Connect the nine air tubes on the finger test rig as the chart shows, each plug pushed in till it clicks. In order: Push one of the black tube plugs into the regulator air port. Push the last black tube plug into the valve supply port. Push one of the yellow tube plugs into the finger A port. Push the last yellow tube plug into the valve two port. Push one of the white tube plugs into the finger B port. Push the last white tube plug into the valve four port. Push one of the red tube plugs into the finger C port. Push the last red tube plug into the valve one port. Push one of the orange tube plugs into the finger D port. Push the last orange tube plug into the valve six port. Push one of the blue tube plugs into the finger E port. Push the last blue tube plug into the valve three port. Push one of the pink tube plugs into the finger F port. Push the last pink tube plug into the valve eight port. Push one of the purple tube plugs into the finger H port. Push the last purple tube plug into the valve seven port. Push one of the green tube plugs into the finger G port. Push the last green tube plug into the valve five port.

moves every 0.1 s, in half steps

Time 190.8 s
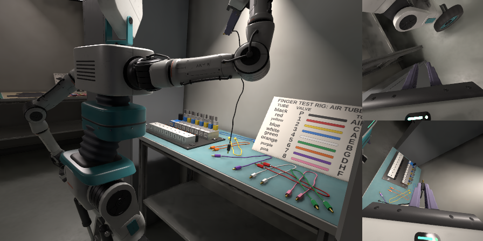C512 R547459479491557581552433553012e549492400 L374678543548585521420552471030e338553496

hold
hold
hold
R474512521495488493500
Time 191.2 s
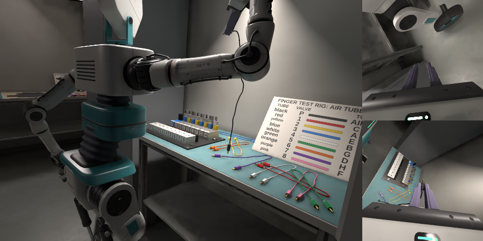C512 R547459479491557581552433553012e549492400 L374678543548585521420552471030e338553496

R448526542488478487500
R445534549484474486500
R450536540486472485500
R456546533486470485500
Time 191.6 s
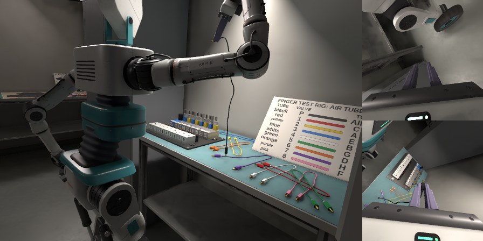C512 R536466488483567573533434568012e552490409 L374678543548585521420552471030e338553496

R459558529486472485500
R459564529488472483500
R455564531488472483500
R450560538488474483500
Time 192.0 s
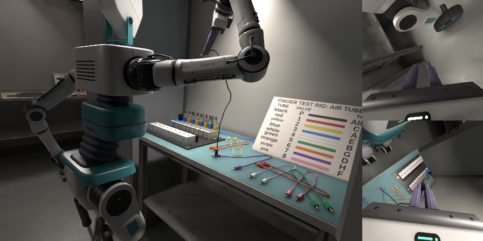C512 R526480494477576561509439579012e554493416 L374678543548585521420552471030e338553496

R443554545490474481500
R437544551492476481500
R434536556492476481500
R432532560492476481500e497474583
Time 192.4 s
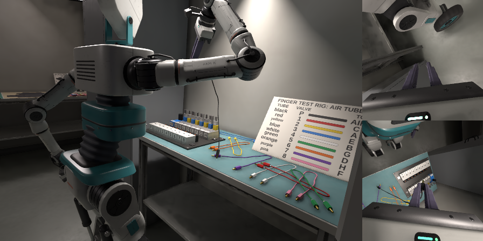C512 R513490505478583551485446583012e555491431 L374678543548585521420552471030e338553496

R437532564494476481500e490466574
R451534564496476480500e487468562
R469534564496476478500e485478564
R492534569497476478500e483490566
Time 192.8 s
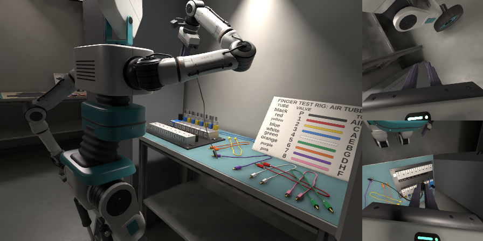C512 R502497518483588543464453581012e552484447 L374678543548585521420552471030e338553496

R508534574497476478500
R521536574498478480500
R529534575502480480500
R531536577503480477500
